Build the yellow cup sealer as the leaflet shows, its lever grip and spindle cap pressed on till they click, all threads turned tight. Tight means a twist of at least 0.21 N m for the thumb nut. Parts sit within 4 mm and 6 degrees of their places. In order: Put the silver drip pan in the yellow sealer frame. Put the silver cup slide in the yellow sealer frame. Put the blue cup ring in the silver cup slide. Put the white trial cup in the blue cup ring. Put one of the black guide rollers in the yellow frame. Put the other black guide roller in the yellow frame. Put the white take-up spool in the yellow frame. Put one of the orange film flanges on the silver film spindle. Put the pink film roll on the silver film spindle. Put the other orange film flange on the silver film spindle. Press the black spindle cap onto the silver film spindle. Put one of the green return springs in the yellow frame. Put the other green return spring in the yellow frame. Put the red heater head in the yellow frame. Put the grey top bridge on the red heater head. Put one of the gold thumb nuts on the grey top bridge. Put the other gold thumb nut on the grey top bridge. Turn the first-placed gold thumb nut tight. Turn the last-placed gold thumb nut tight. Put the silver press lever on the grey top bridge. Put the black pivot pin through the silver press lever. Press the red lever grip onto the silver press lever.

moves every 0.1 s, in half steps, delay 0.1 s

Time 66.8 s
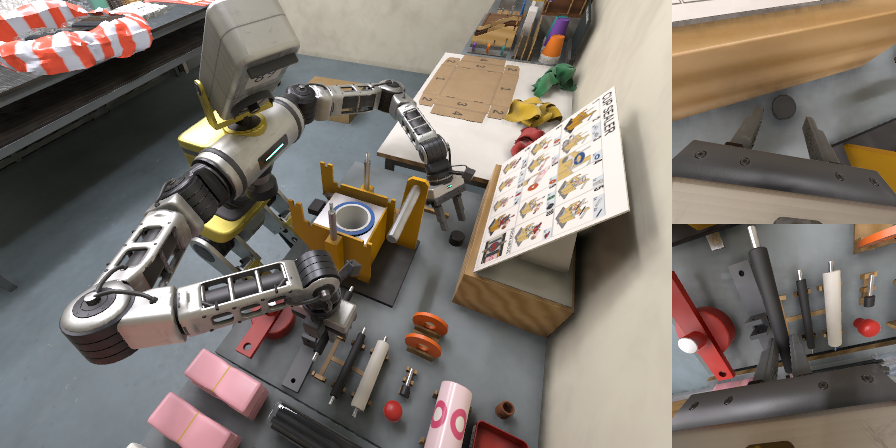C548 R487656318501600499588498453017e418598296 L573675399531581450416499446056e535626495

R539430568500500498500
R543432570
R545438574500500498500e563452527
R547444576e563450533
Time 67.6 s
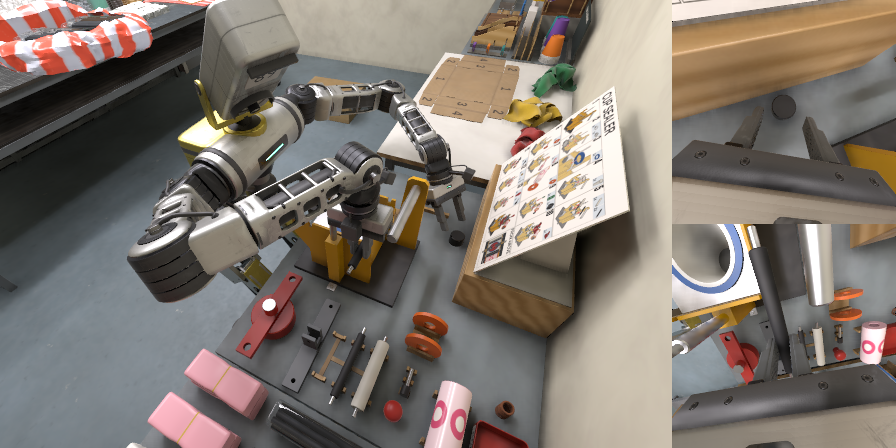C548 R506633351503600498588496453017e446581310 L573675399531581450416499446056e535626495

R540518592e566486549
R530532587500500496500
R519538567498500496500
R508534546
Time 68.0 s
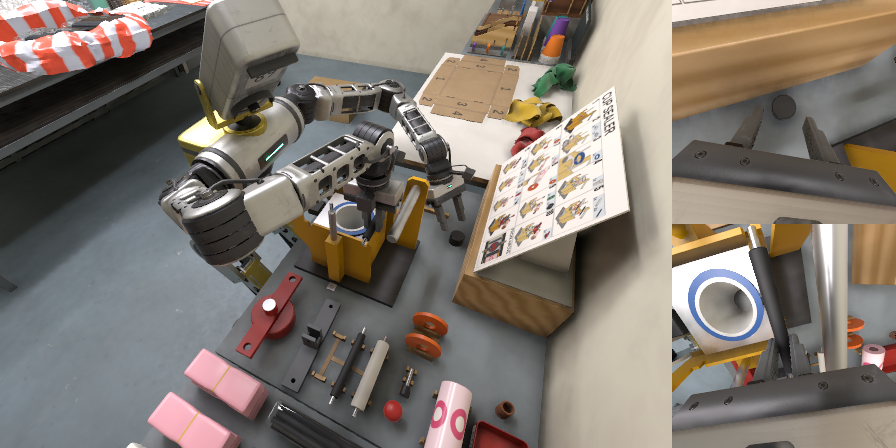C548 R513639369506600497588493453017e459579320 L573675399531581450416499446056e535626495

R503522522
hold
hold
hold
hold
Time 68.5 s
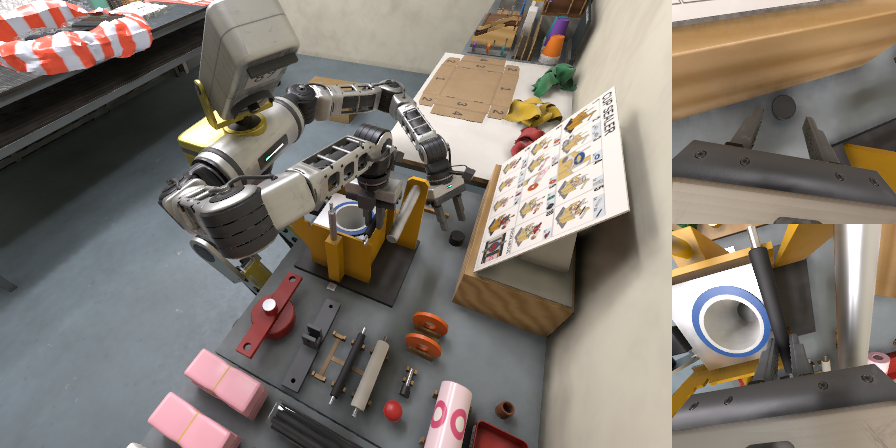C548 R513642372506600497588493453017e461580321 L573675399531581450416499446056e535626495

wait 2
R500506500
R500514500
R498520500500498500500
R500520500
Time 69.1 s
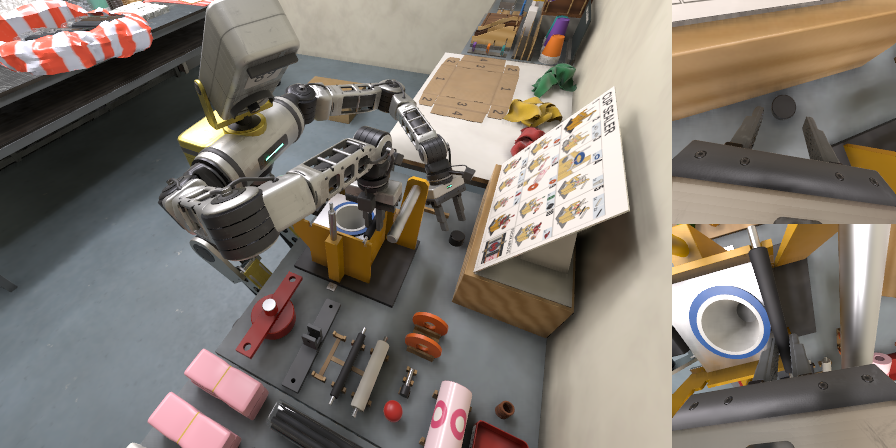C548 R513644372506600496588493454017e461581321 L573675399531581450416499446056e535626495

R500520500
R500520500
hold
R500504500
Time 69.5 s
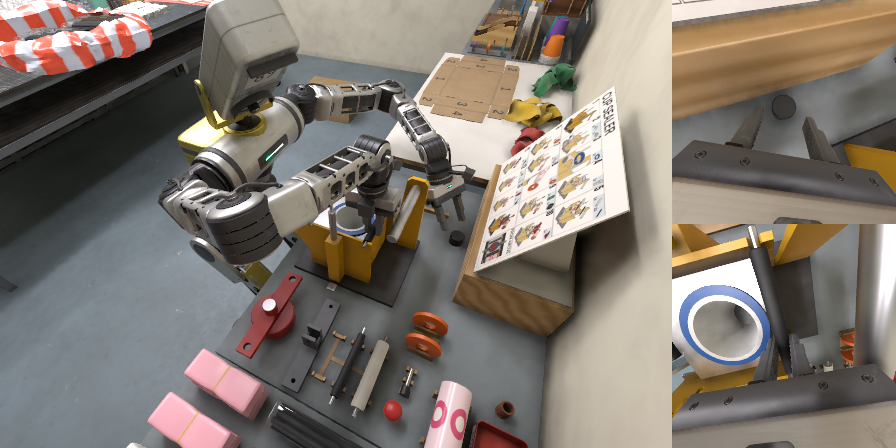C548 R513648372506600497589493454017e462583320 L573675399531581450416499446056e535626495

hold
hold
R500500500500500500515
hold
hold
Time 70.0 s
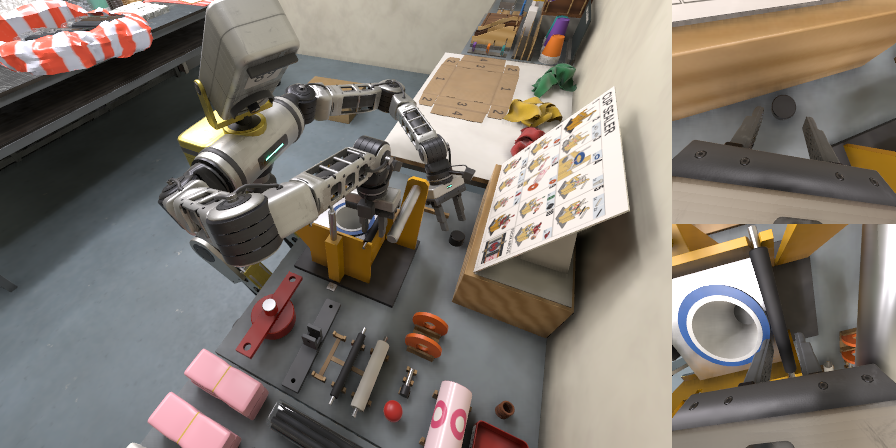C548 R513648372506600497588493454032e462583320 L573675399531581450416499446056e535626495

hold
R500488500
R498464500e490480504
R494448496e482474503
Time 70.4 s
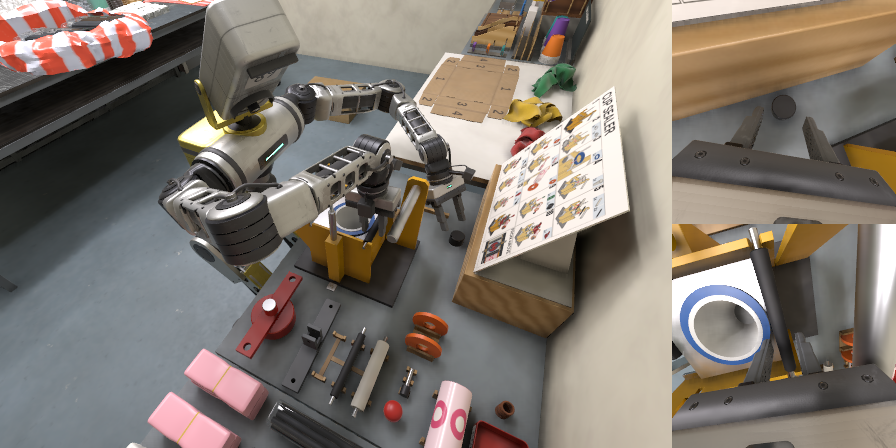C548 R513645372506600497588493454032e461581321 L573675399531581450416499446056e535626495

R491446486e478478495
R487450467502500502500e469486483
R480454445502500504500
R471470425
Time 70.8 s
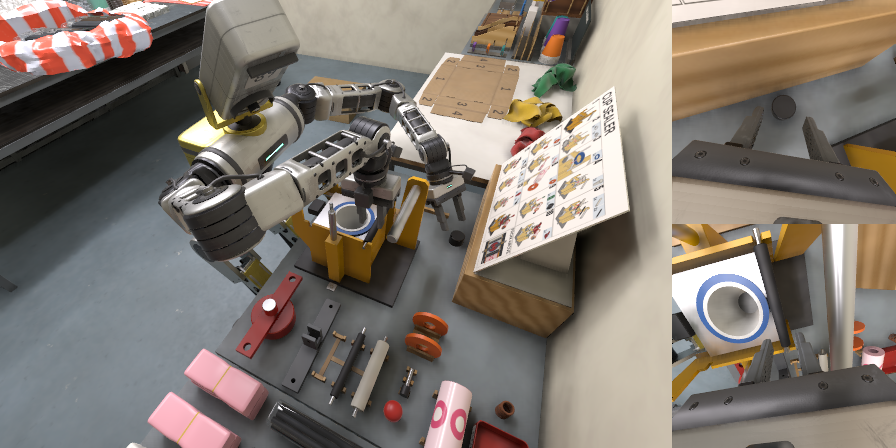C548 R510634365505600498589494454032e454578317 L573675399531581450416499446056e535626495

R468492413500500502500
R470514407502500502500e440524452
R472534407502500504500
R474548409500500504503
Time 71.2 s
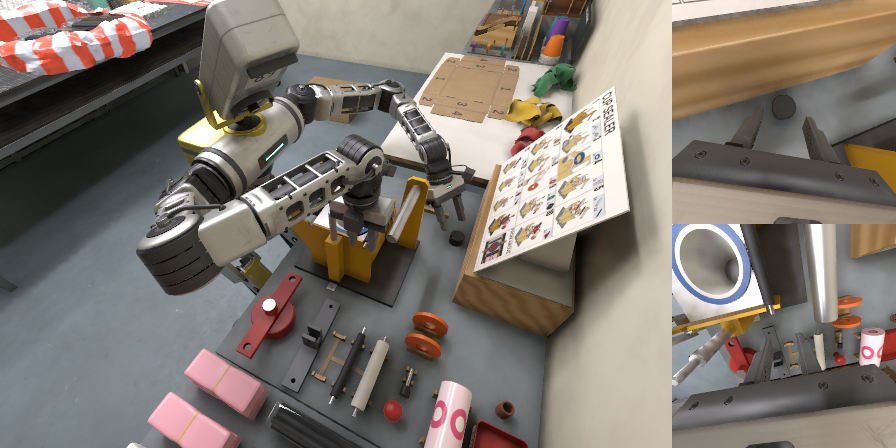C548 R503636346504600499589496454032e441583307 L573675399531581450416499446056e535626495

R474560413
R476564415
R478566417500500502500e453538474
R481566419e457534480
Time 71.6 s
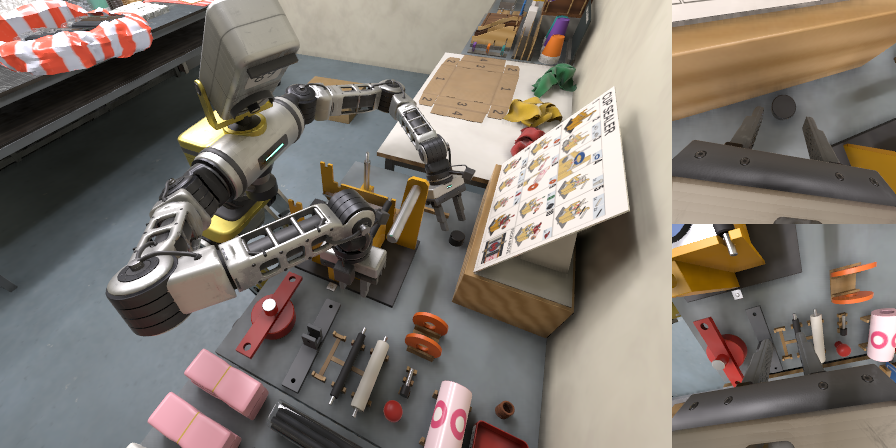C548 R498649327502600499589498454035e431593299 L573675399531581450416499446056e535626495

R481566419e459536482
R481568419e465534485
R481568419500500502500
R483560427
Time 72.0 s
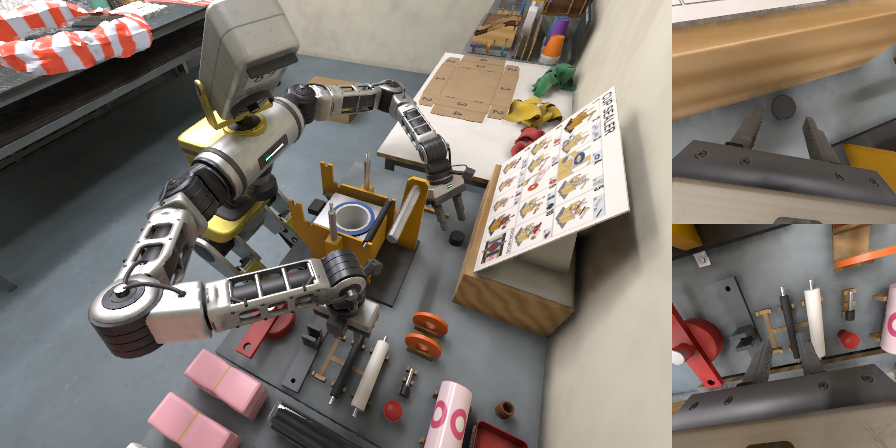C548 R494663310501600500589499454035e424600296 L573675399531581450416499446056e535626495

R485548441
R490530460500500500500
R495514482
hold
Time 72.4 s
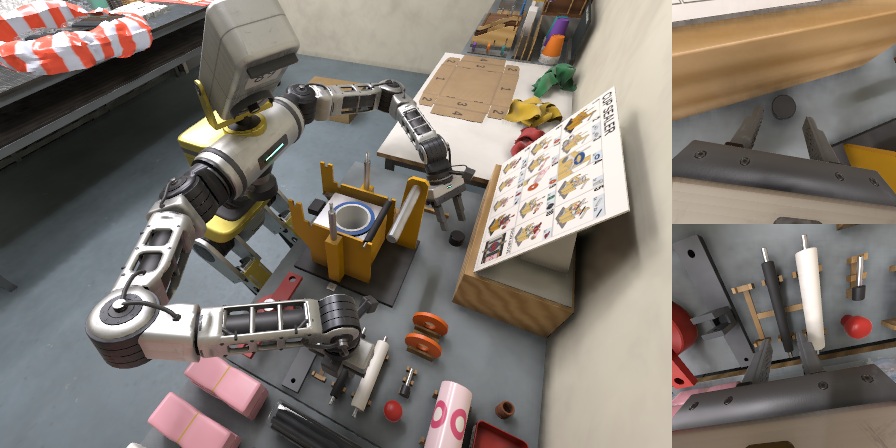C548 R492671301500600500589500454035e421604295 L573675399531581450416499446056e535626495

hold
hold
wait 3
R500520500
R500540500
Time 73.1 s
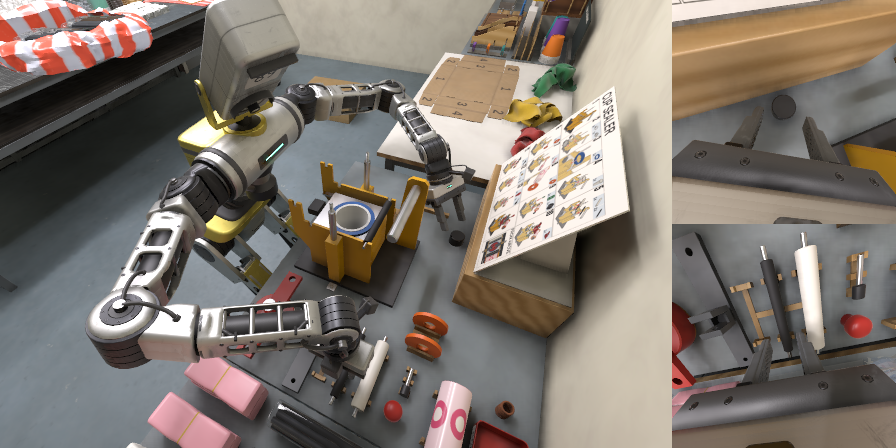C548 R492672301500600500589500454035e421604295 L573675399531581450416499446056e535626495

R500552500
R500550500500502500500
R498542500
R500530498
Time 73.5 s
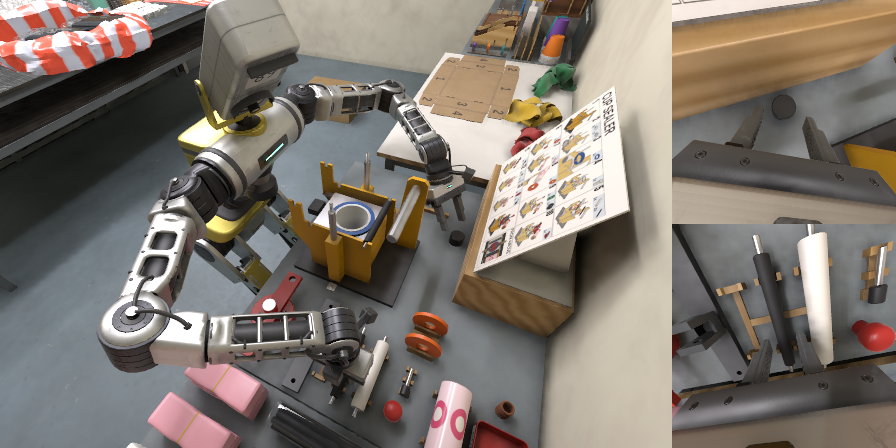C548 R492682301500600500588500453035e423608295 L573675399531581450416499446056e535626495

R500516500
hold
hold
hold
R500500500500500500465
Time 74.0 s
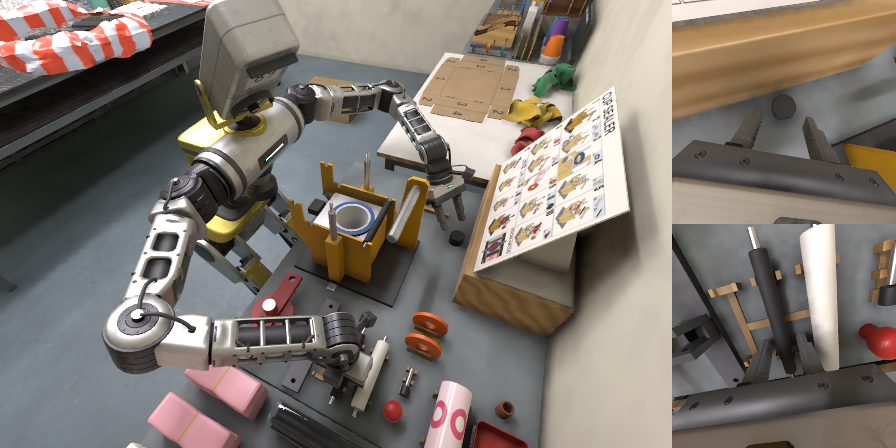C548 R492684301500600500588500453035e423609295 L573675399531581450416499446056e535626495

hold
hold
hold
hold
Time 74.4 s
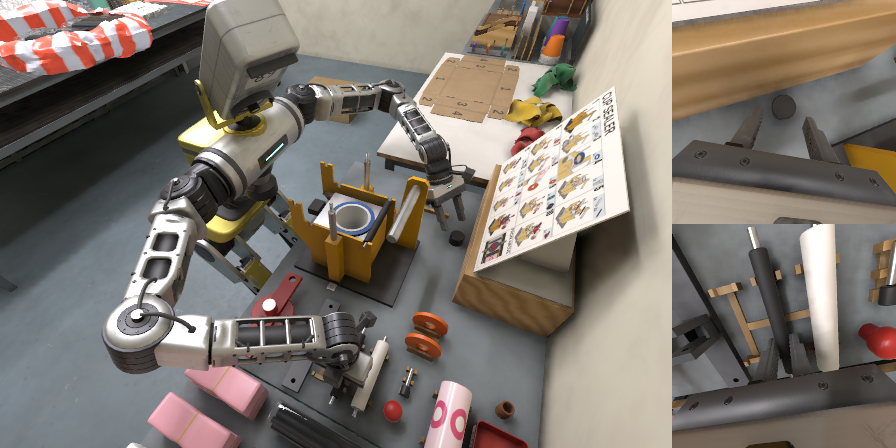C548 R492684301500600500588500453017e423609295 L573675399531581450416499446056e535626495

hold
R500476500e494488500
R500452502e494476502
R501436516
R499432532
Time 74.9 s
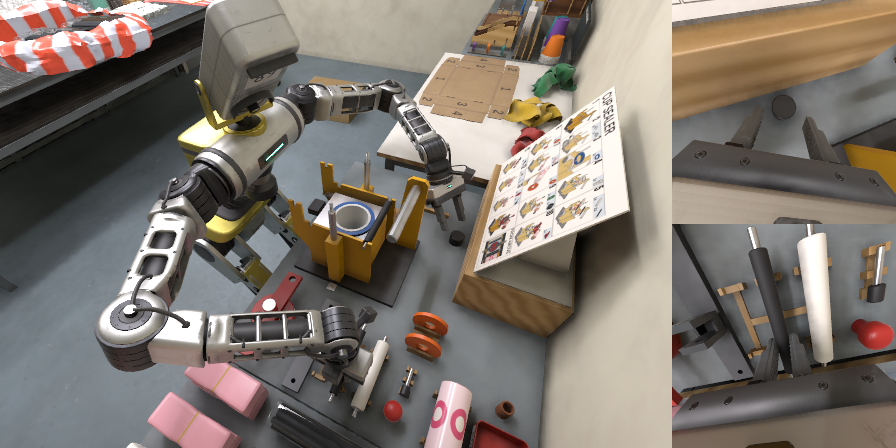C548 R492676302500600500588500453017e422605295 L573675399531581450416499446056e535626495

R498422548502500502500
R498414558
R499412562
R499414564e510462510
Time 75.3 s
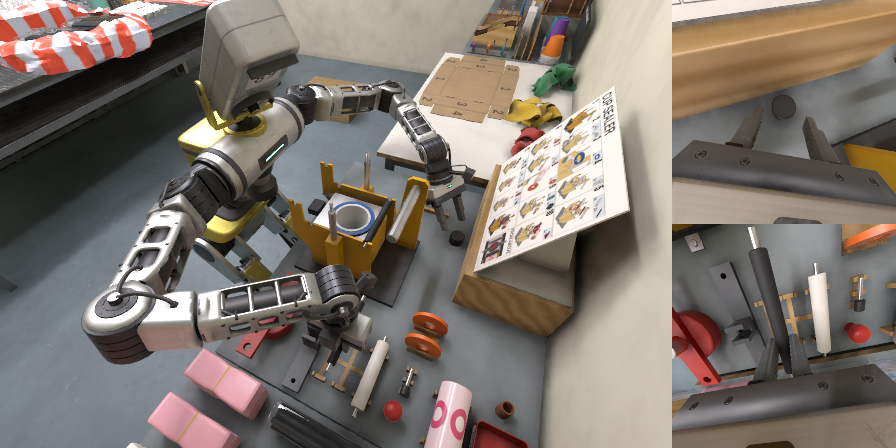C548 R492659314500600500588500453017e422600296 L573675399531581450416499446056e535626495

R497416566e514458511
R499414566e521456515
R499416566502500502500e523458517
R499418568e527456521
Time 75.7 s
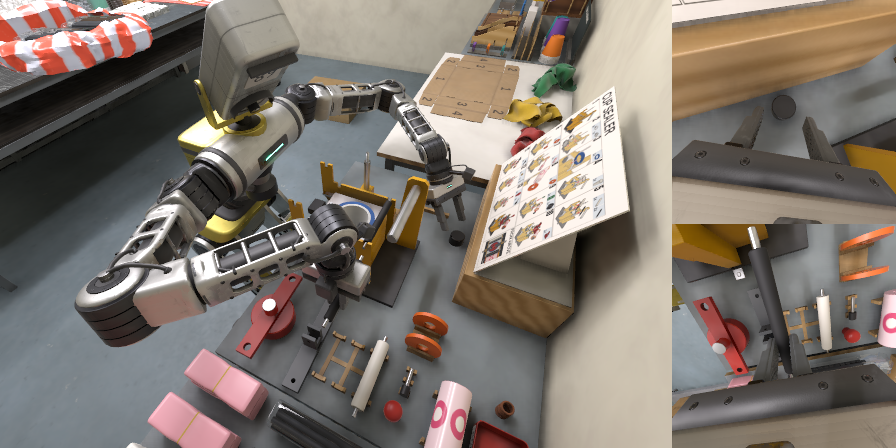C548 R491641328499600501588501453017e425590299 L573675399531581450416499446056e535626495

R499418570e527454523
R499420572e529452527
R497424576502500502500e529452531
R497428578e532452537
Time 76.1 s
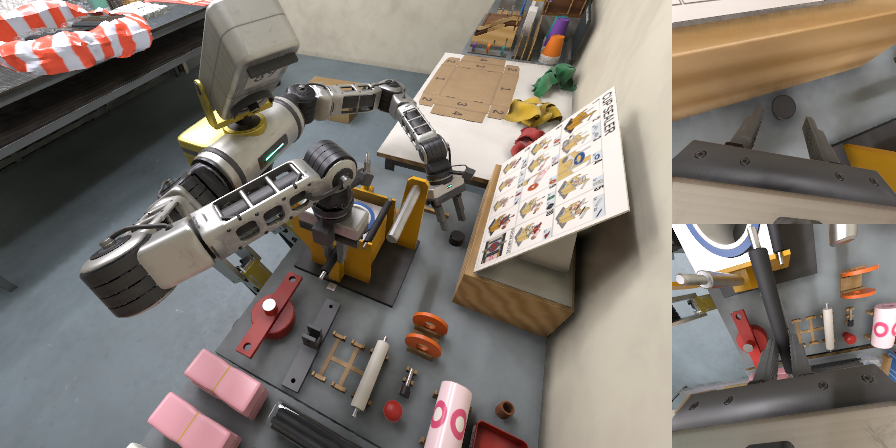C548 R490624343498600501588502453017e431580305 L573675399531581450416499446056e535626495

R497432582e532452541
R496442586e532452543
R492460588502500502500e532458541
R490480587e530468539
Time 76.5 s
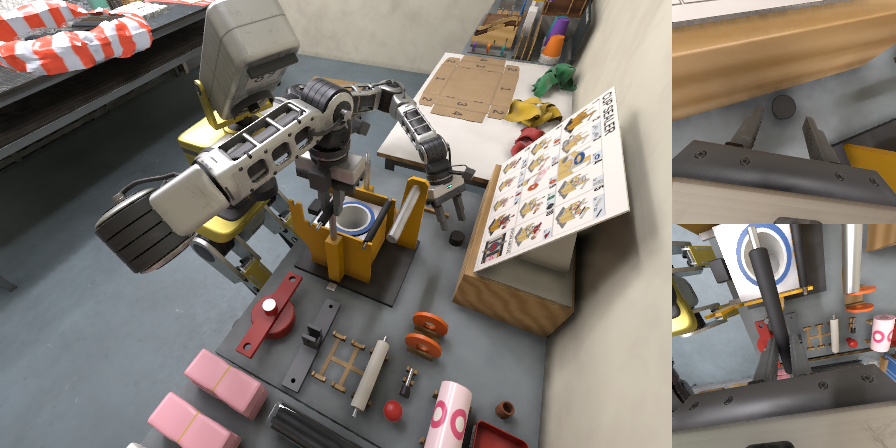C548 R489611362497600502588503453017e438570314 L573675399531581450416499446056e535626495

R487508581502500502500e527478533
R485534575
R483558569502500502500
R481578561
